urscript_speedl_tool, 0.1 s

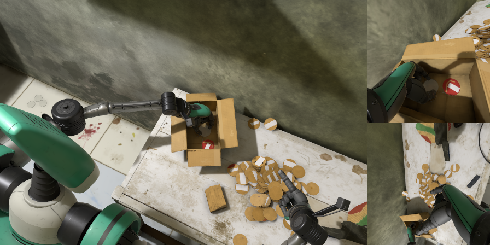R 278 1037 367, -29 29 91, 44 89 -15, 72, tips 15 -12 123, 15 106 124, 6 44 74, -10 40 66, -21 39 60. L 53 1247 657, 16 95 -25, -84 0 -55, 18, tips 15 -25 124, 15 -70 126, 6 -45 65, -10 -42 57, -22 -41 52. Camera 1868, -2 88 48, 100 2 0

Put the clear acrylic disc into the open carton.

speedl(in_tool([0.000, 0.000, 0.000, 0.00, 0.00, 0.00]), a=5) # right
rq_move(65) # right
set_thumb([0.000, 0.000, 0.000]) # right
set_index([0.000, 0.000, 0.000]) # right
set_middle([0.000, 0.000, 0.000]) # right
set_ring([0.000, 0.000, 0.000]) # right
set_little([0.000, 0.000, 0.000]) # right
speedl(in_tool([-0.003, 0.000, 0.010, -0.03, 0.00, 0.08]), a=5) # left
rq_move(249) # left
set_thumb([0.000, 0.000, 0.000]) # left
set_index([0.000, 0.000, 0.000]) # left
set_middle([0.000, 0.000, 0.000]) # left
set_ring([0.000, 0.000, 0.000]) # left
set_little([0.000, 0.000, 0.000]) # left
